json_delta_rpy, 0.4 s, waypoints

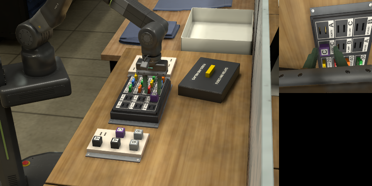R 425 -466 99, 0 0 -100, -85 52 0, 39. Base. Camera -73 -1904 963, 26 83 -50, 95 -32 -4

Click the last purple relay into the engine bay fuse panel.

{"arm": {"position": {"x": -116.9, "y": -89.7, "z": 6.6}}}
